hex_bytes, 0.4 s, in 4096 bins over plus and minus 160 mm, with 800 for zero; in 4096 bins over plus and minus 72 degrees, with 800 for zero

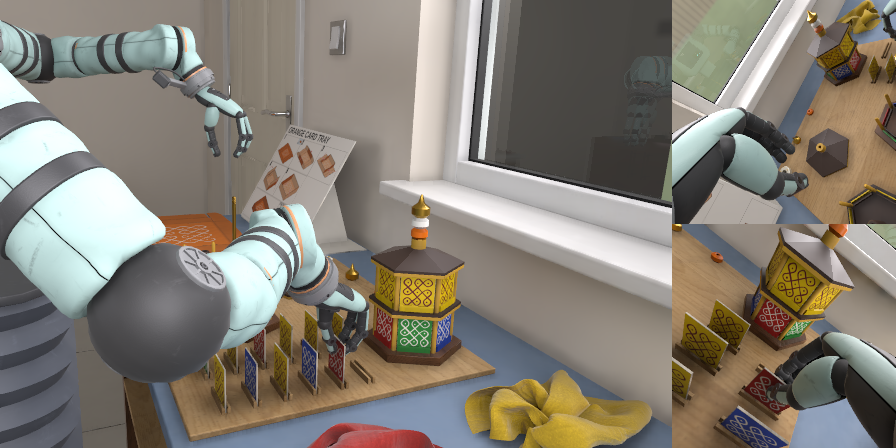R 13 355 735, -8 98 19, 91 0 42, 0, tips 13 34 105, 18 45 105, 4 45 106. L -193 144 1078, 0 100 0, -100 0 0, 23, tips 13 -21 105, 18 -57 106, 4 -57 105. Base. Camera 415, 1 25 97, 100 -3 0

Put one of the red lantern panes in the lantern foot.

95B756460800800800FFF8008187F27FA7E07F07FE7F47FC800800800800800800B82800800800800800800800800800800800800
